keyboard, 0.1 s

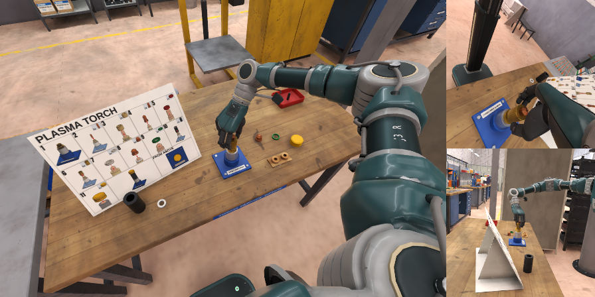R 31 521 428, 0 100 0, -63 0 -78, 40, tips 15 19 124, 24 74 125, 6 74 125, -10 40 66, -21 39 59. Base. Head -24 53. Camera 659, 0 80 60, 100 0 0

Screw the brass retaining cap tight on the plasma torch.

> q11
